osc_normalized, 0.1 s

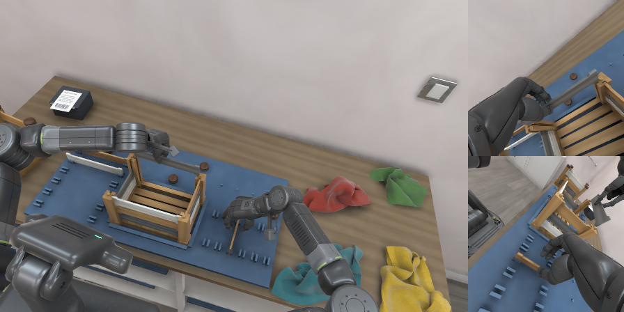R 444 -241 102, 0 0 -100, 1 100 0, 22, tips 15 29 124, 24 66 125, 7 65 126, -10 40 66, -22 39 59. L 538 43 215, 1 0 -100, -100 4 -1, 1, tips 15 -39 125, 24 -56 126, 6 -55 126, -10 -43 56, -22 -41 51. Base. Camera -29 -242 1003, 64 7 -77, 24 -96 11

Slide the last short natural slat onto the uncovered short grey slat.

[0.001, 0.004, -0.039, 0.000, 0.000, 0.000, 0.54, 0.000, 0.000, 0.000, 0.000, 0.000, 0.000, 0.000, 0.000, 0.000, 0.000, 0.000, 0.000, 0.000, 0.000, 0.000, 0.000, 0.000, 0.000, 0.000, 0.000, 0.000, 1.00, 0.000, 0.000, 0.000, 0.000, 0.000, 0.000, 0.000, 0.000, 0.000, 0.000, 0.000, 0.000, 0.000, 0.000, 0.000, 0.000, 0.000, 0.000]
